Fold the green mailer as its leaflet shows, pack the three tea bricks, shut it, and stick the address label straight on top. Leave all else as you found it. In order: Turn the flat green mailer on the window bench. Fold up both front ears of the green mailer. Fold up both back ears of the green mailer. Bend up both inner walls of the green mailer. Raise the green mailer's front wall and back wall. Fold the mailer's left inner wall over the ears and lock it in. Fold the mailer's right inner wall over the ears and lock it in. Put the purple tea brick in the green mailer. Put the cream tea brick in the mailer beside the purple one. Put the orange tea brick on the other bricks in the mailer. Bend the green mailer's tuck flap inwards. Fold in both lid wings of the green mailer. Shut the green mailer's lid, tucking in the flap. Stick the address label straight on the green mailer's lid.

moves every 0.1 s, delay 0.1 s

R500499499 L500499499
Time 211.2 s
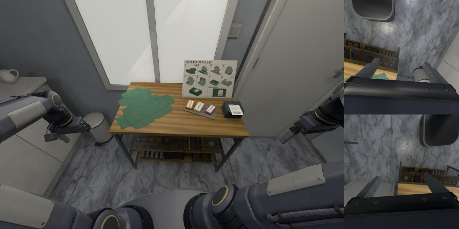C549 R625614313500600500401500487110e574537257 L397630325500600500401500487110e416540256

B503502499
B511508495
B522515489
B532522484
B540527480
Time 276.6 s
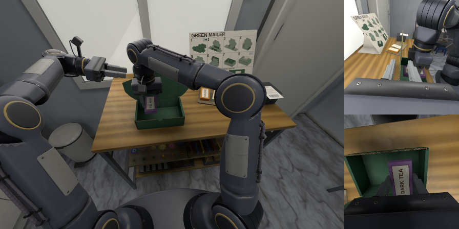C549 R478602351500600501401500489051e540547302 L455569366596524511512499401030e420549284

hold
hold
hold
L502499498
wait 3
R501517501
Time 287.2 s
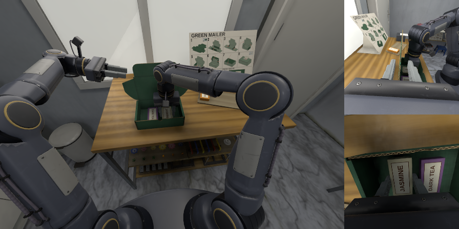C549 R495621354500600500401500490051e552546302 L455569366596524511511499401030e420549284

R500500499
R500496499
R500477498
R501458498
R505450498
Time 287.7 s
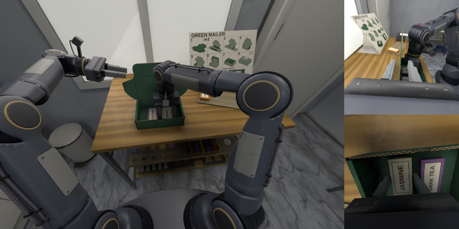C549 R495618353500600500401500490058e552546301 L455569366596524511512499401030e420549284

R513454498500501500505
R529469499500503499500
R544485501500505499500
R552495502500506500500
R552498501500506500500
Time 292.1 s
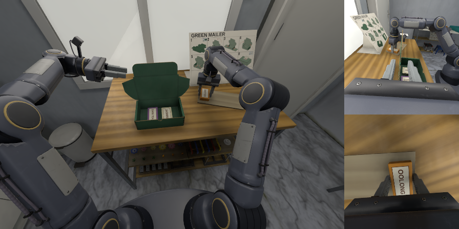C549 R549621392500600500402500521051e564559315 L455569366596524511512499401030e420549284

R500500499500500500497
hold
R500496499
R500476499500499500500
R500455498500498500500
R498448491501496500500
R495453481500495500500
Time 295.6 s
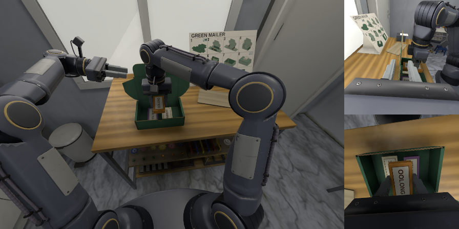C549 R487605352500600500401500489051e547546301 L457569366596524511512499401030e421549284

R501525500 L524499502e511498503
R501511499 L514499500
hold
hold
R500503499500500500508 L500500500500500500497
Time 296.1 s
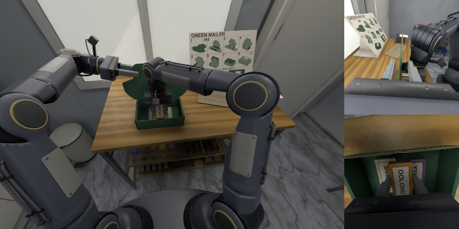C549 R487617353500600500401500489051e547547303 L467569367596524511511498401030e425547284

hold
hold
L500499499
R501499500 L500499498501500500497
hold
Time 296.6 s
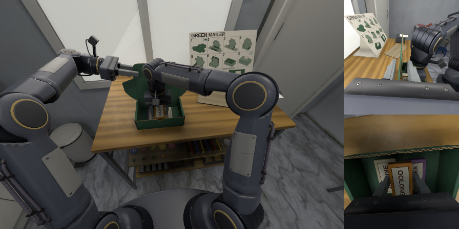C549 R487618352500600500401500489059e547547303 L467569368596524511511498401024e425548285

L501499499500500500497
hold
L501499499500500500497
hold
L500499499500500500497
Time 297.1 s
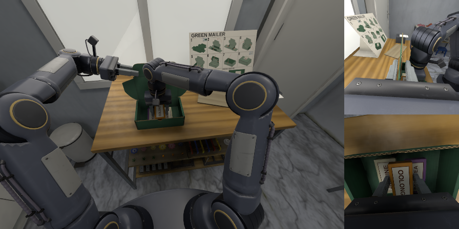C549 R487618353500600500401500489059e547547303 L467569367596524511511498401018e425547284

hold
L501500499500500500497
hold
L501499499500500500497
hold
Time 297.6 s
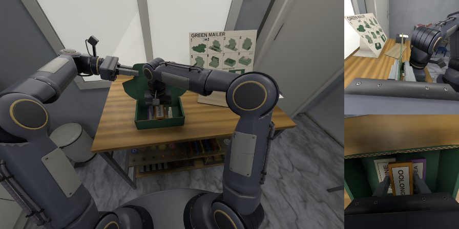C549 R487618353500600500401500489059e547547303 L467569367597524511511498401009e425548284

L500499499500500500497
hold
R501496498 L500500499500500500497
R501477497
R504458496500500500497
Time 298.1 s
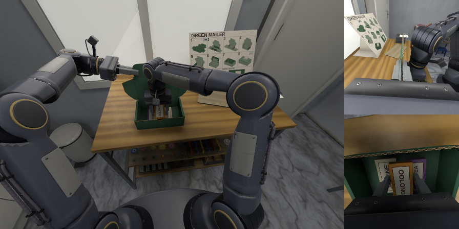C549 R487616352500600500401500489059e547547303 L467569368597524511511498401002e425548284

R519459493500500502500 L501500499500500500507
R535472490500500504500
R546484489499500506500 L501500499
R549491488499499507500 L501500498501501501500
R548495489499498507497 L501500493508500501500
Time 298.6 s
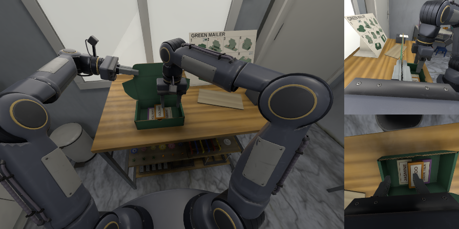C549 R503600348493600499401493489056e558542293 L467569368597524511511498401002e425548284

R540496491500496506500 L502500487516500502500
R523498495502491505497 L502501484519500503500
R507500499505486504500 L502501485519500503500
R500501500506483504497 L502502486520500503500
R498500500505483504500 L501502488520500503500
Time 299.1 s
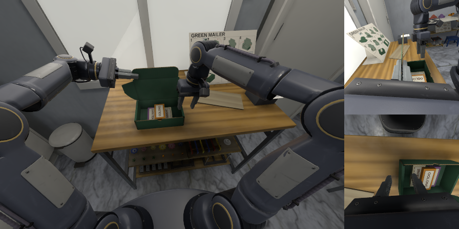C549 R516599345482598502405483472047e570539280 L468570361596523518511528405002e423543275

R499500501505483504497 L501502490519500503500
R499500501506483504500 L501502492519500503500
R498500500506482504497 L501502494521500503500
R498501499506483504500 L500502495521500503500
R498501500506483504497 L500502496520500503500
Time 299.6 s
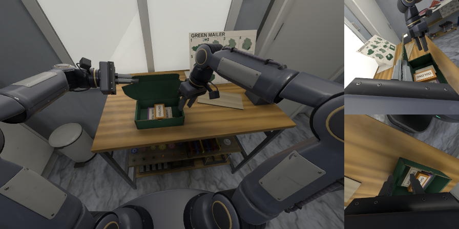C549 R515600346474596504421481441041e572539278 L468571357595519525509561421002e422541267

R498500500506483504500 L500502496520500503500
R498501500505483504497 L500502497520500503500
R498501500505482504500 L501503496520500503500
R498501500506482504497 L501503497521500503500
R498501499506483504500 L500503497520500503500
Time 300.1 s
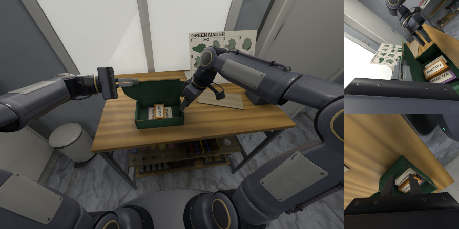C549 R514601346465594504446484417032e574540277 L469573355594512531506585448002e420540263

R498500499505483504500 L500503497520500503500
R498500499505483505500 L500503497520500503500
R498501500506483505500 L500503498520500502500
R498501499506483504500 L501503498520500502500
R498501499506482504500 L501504498520500503500
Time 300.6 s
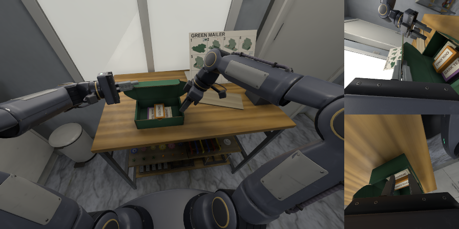C549 R513601347456590501477490403032e575540277 L469575354594504535503599483002e419540263

R499501499505483504500 L501504498520500503500
R499501499505483504500 L500504499520500503500
R498502499505484504500 L500503499520500503500
R499510499504489503500 L500503499520500502500
R499517499502494501500 L500503499519500502500
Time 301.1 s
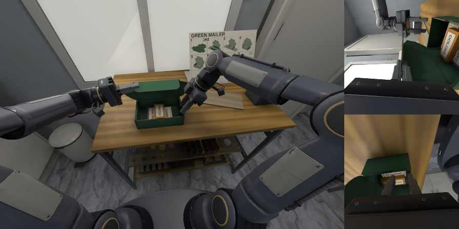C549 R512603346451587495508499400032e576541280 L469577354594495535498598520002e418541265

R499513499 L500502499511500502500
L501501499504501501500
hold
hold
L501500499500501500528
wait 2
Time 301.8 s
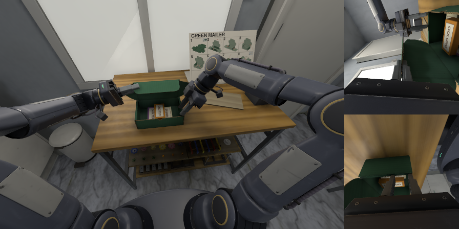C549 R511606347450586495511500401032e577542281 L469578354594491534497594533002e417542268

hold
hold
hold
hold
hold
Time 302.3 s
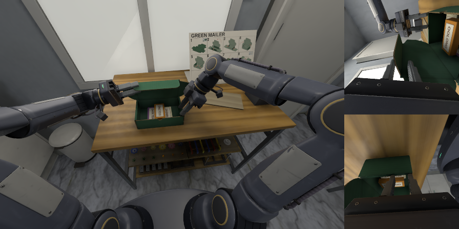C549 R511606347450586495511500401032e577542281 L469578354594491533497594533030e417543268

L498499499501500504500
L494499498504501511500
L489498497505503516500
L487499497505503518500
L487500498506503519500
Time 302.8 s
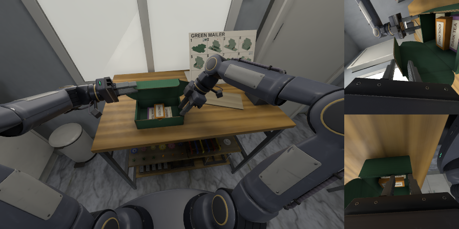C549 R511606347450586495511500401032e576542281 L466577354595506530482591538031e418542265

L487500498506503519500
L487500498506503519500
L487501498506503518500
L489500499506505517500
L491501499507507515500e505499505
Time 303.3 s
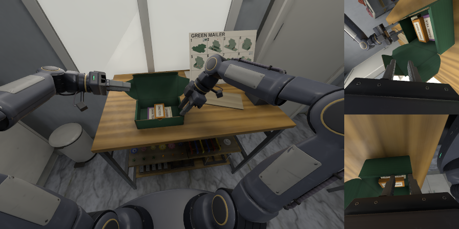C549 R511606347450586495511500401032e577542281 L459578353590535527456575550030e419540262

R502500501 L492502498508509514500
R506488503 L492502498507511514500
R511478507501500497500 L491501499508511515500
R518476512501500494500 L492502499508510514500
R524480517501500492500 L492503499508510514500
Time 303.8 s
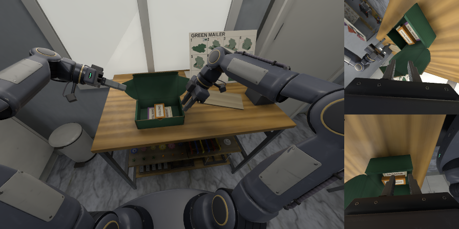C549 R515600349453588495511500401032e576542281 L454579353581555518449553568030e421540265

R526484519501501492500 L491503500507510514500
R525484520501501492500 L491503500508511514500
R522484521501500492500 L491503500508510513500
R518484524501500491500 L490503500508510514500
R509486526501500491500 L491503501508510514500
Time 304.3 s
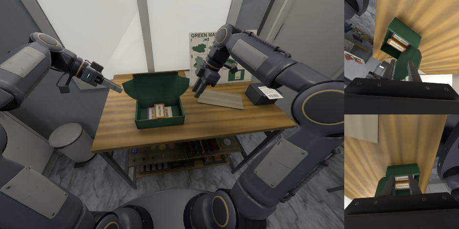C549 R528591360466594496511500401032e575544288 L449581353568572513453529583030e422541268

R501487527501500492500 L492503502508511514500
R495489527501500493500 L492503503507511515500
R494491521501500494500 L493503505505511515500
R496496510 L494503508502511514500
R499499501 L495503511500511514500
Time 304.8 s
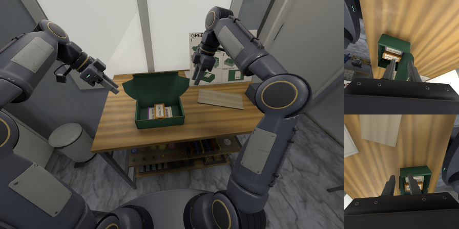C549 R528585373479598497511500401032e566550303 L444583355548587511467507594030e424541271

R500499498501500500500 L497503513500511515500
L498503514500511515500
L498503515500512516500
L498503512500510513500
L499501505
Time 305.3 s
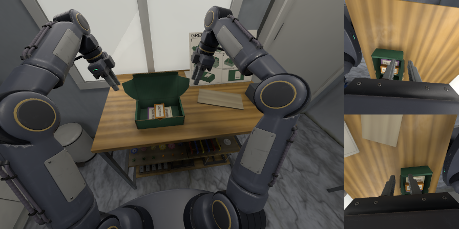C549 R527585373479598498511500401032e565550304 L442584363524597503487501599030e431546284

hold
L500499499
hold
R496500500 L504500500
R486500501501499500500 L512500501501499501500
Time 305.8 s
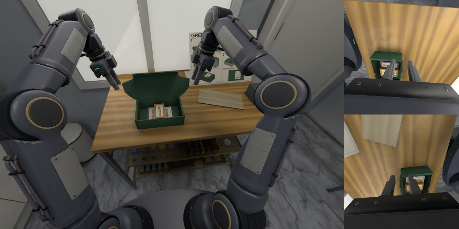C549 R527585373479598498511500401032e565550303 L442585364521598502489500599030e433547287

R479499501501498500500 L517500502
R481499499 L516499501501499500500
R488500498 L511499500
R495499499 L506499499
hold
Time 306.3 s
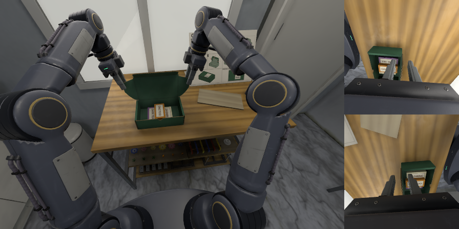C549 R519585374480598498513501401032e561550306 L449585365520598504487499599030e435546287

hold
R500500498500500500468 L500499499500500500470
hold
hold
hold
hold
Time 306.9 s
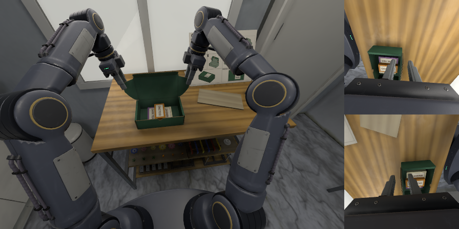C549 R519585374479598498513501401029e561550306 L450585365520598504487499599027e436546287

hold
L500500499
hold
R501499498500503500500 L500500498500497500500
R501499495500511501500 L500500495500489500500
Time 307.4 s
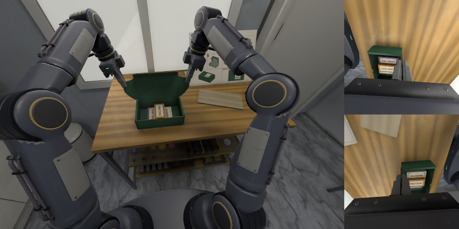C549 R519585374479598499512501401002e561550306 L450585365520598504487499599002e436546287

R500499493500517501500 L501500493500483500500
R500499492500519501500 L502500492500481500500
R499499492500519501500 L502500492499481500500
R499499492500518500500 L503500492499482500500
R498499492500519500500 L503500492499481500500
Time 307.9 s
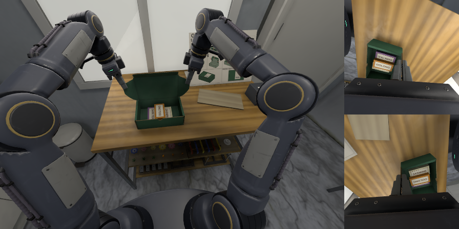C549 R519585371479598505484501401002e563546299 L450585362519598510460499592002e435542280

R498499492500519501500 L504500493500481500500
R497499492501519501500 L504500493500481500500
R497499492501518501500 L504500493501482500500
R497500492502518501500 L505500492501481500500e505494486
R496500492502519501500 L506500492501481500500e506494486
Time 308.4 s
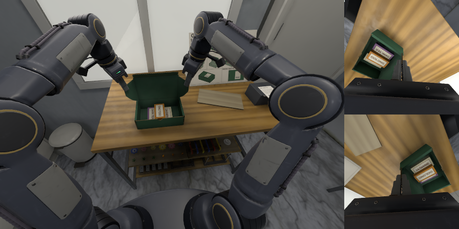C549 R518585367482598512451502413002e565543292 L452585359515597517431498573002e436539272

R496500492502519501500 L506501493502481500500
R496500492502518501500 L506501494502482499500
R495501492503518502500 L506501493503482499500
R495501492504518502500 L507502493504482499500
R495501491504518502500 L507502493504482499500
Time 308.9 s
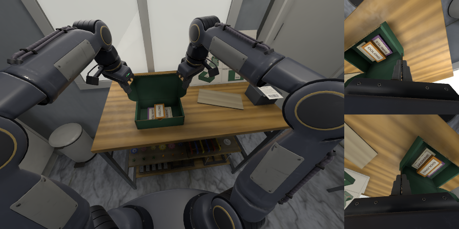C549 R516586363486596522424504435002e565540284 L456585356509596526410496544002e437536264

R495502492505518503500 L507502493505483499500
R494502492506518503500 L507503493506483498500
R494503491506517504500 L507503493506483498500
R495503491507516504500 L507504493507484498500
R495504491509516505500 L507505492509484498500
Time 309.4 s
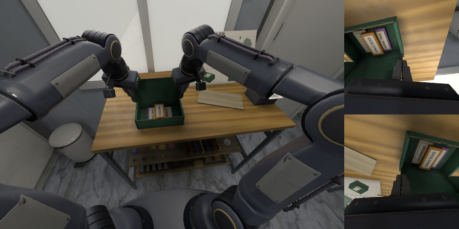C549 R513587359490593536407504464002e567538277 L459587353501593537401496512002e436535256

R495506490510514505500 L507506491511485497500
R496507490512512505500 L506508491513487497500
R497509489514510506500 L505510490515490498500
R499512488516507505500 L504512489516493499500
R501515489516503503500 L502515489516497501500
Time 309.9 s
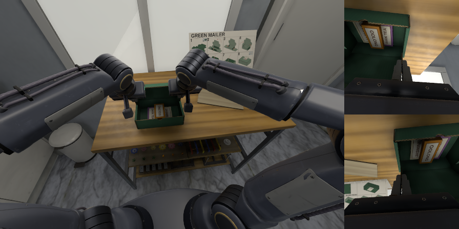C549 R511591354493582557401500489002e572537267 L463591348492581558401501486002e430535246

R503518489516499501500 L500519488516502503500
R503516490512497499500 L499517490511504504500
R502511494504498499500 L500511494
hold
hold
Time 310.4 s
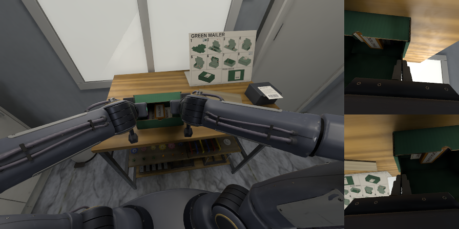C549 R511597350491562578401500488002e577538260 L463597344491562578401500488002e422537241

L500505499496500500518
hold
hold
L500504499495500500500
hold
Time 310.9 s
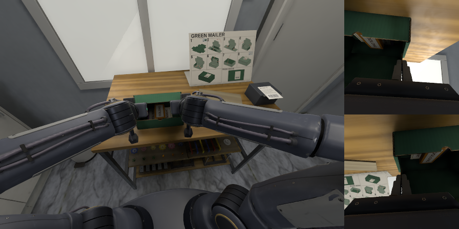C549 R511597350491562578401500488002e577538260 L463597344491562578401501488005e422537241

L499500500
L499499498
L501489484499501500500
L504479468499502501500
L503479468496507503500
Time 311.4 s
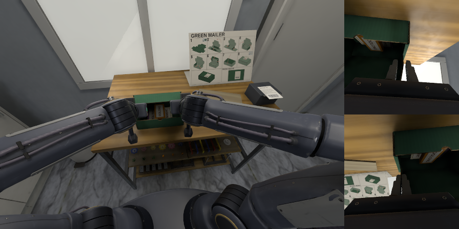C549 R511597350490562578401500488002e577538260 L463597341491565575401500488020e420538240

L502485477493513505500
L502487483492516506500
L502487484491516506500
L502487486491516507500
L503488489492516507540e494504503
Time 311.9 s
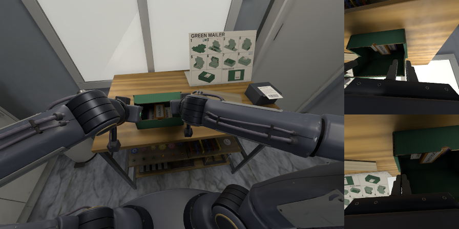C549 R511597350490562578401500488002e577538260 L465588329501573568401491511020e408544235

L504487493492516506540
L505487497492515506540
L506487501492515507540
L507488504492516507540
L508488507492516506527
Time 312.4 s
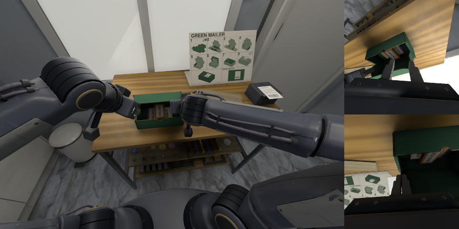C549 R511597350491562578401500488002e577538260 L467581326510583554410483541043e409543237

L508489509492516506500
L508491511492516507500
L508493512492516507500
L508496512492516506500
L508499513492516506500
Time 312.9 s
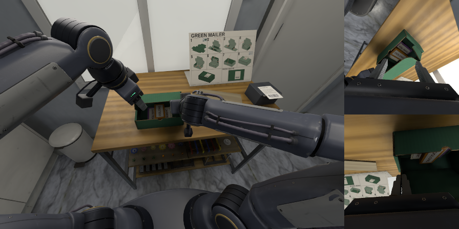C549 R511597350491562578401500488002e577538260 L471575331513592537429482569070e426536242

L507502514492516506500
L508504514492516506500
L507505514492516506500
L507506515492516507500
L507506515492516507500
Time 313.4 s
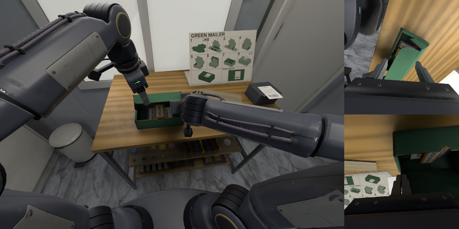C549 R511597350491562578401500488002e577538260 L476576338510598518455488589070e444534255

L507506515492516506500
L506506515492516506500
L506506514493515506500
L504504509495509504500
hold
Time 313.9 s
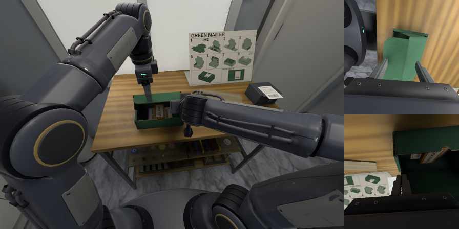C549 R511597350490562578401500488002e577538260 L479580346501600501485499599070e456539273

hold
hold
hold
hold
L499507498
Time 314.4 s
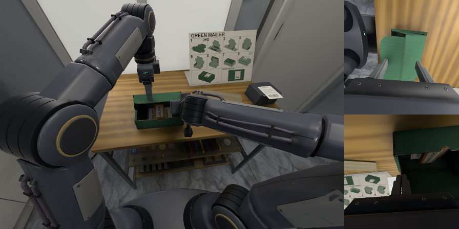C549 R511597350490562578401500488002e577538260 L480580347500600499487500599070e458540275

R500504499496500499518 L499513498e500497493
L499510498e501498494
L500504498501501500500
R500504500
L500501499500500500500
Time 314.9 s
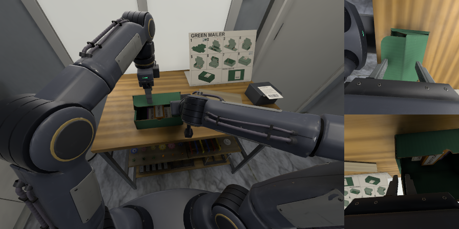C549 R511598350491564577401501487020e577538260 L479584347500600500488500599070e457539273

hold
R500498497498500500500
R504492486492500499500
R508486477487499496480
R510488485487493493500
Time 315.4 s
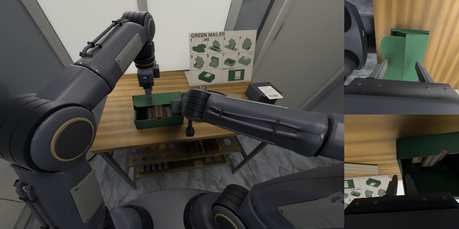C549 R513596346491570571401501487020e577538259 L479584347500600500488500599070e458539273

R513495501489489491500 L500500499
R515498511490487489500
R515499514491487489500
R514500517493487491500
R513502521494485492500
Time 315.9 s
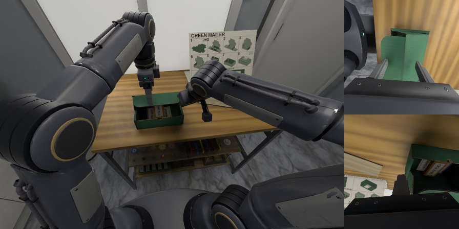C549 R520594349492584554407513465000e577538259 L479584347500600500488500599070e458539273

R511506527495483495500
R509509533497482498500
R506510535498482500500
R505511535498481500500
R506512536498480500500
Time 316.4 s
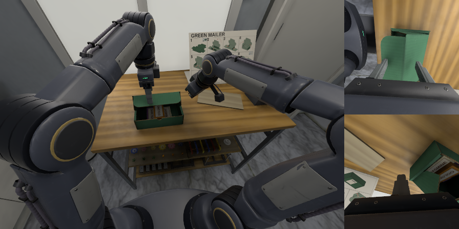C549 R525598366481588543424514437000e572537269 L479584347500600500488500599070e458539273

R505511534498481501500
R500510530498481501500
R494510525498481500500
R485509515498481500500e497514533
R476507507497481500500
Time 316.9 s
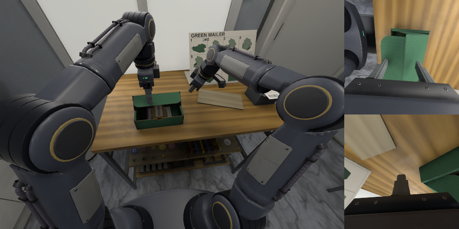C549 R525605382467590529451510413000e568542289 L479584347500600500488500599070e457539273

R467506499497481500500
R460506494498482501500
R460505492498482501500
R460505491497482500500
R458505490497481500500
